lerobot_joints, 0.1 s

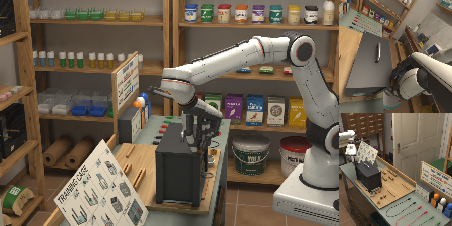R joints -54 22 82 -72 141 97, 402 329 241, 0 -1 -100, -14 -99 1, 14, tips 16 49 175, 35 82 177, 9 86 178, -14 61 80, -31 60 72. Torso joints 516. Base. Camera -323 1701 889, 49 -81 -32, -86 -52 -1
{"j1.pos": -53.8, "j2.pos": 21.5, "j3.pos": 82.2, "j4.pos": -71.9, "j5.pos": 140.6, "j6.pos": 96.8, "grip.pos": 10, "thumb_x.pos": 16.3, "thumb_y.pos": 49.0, "thumb_z.pos": 175.5, "index_x.pos": 35.0, "index_y.pos": 82.2, "index_z.pos": 176.6, "middle_x.pos": 9.1, "middle_y.pos": 86.0, "middle_z.pos": 177.8, "ring_x.pos": -14.2, "ring_y.pos": 61.3, "ring_z.pos": 79.5, "little_x.pos": -31.2, "little_y.pos": 59.7, "little_z.pos": 71.9, "t1.pos": 516.5, "forward.pos": 0.0, "left.pos": 0.0, "turn_left.pos": 0.0}

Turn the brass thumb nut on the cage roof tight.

{"j1.pos": -53.6, "j2.pos": 21.4, "j3.pos": 82.1, "j4.pos": -71.7, "j5.pos": 140.8, "j6.pos": 96.7, "grip.pos": 0, "thumb_x.pos": 27.3, "thumb_y.pos": 73.3, "thumb_z.pos": 166.5, "index_x.pos": 31.7, "index_y.pos": 71.4, "index_z.pos": 172.2, "middle_x.pos": 8.2, "middle_y.pos": 72.0, "middle_z.pos": 171.3, "ring_x.pos": -14.3, "ring_y.pos": 61.7, "ring_z.pos": 79.3, "little_x.pos": -30.7, "little_y.pos": 59.7, "little_z.pos": 71.8, "t1.pos": 516.6, "forward.pos": -0.1, "left.pos": 0.0, "turn_left.pos": 0.0}
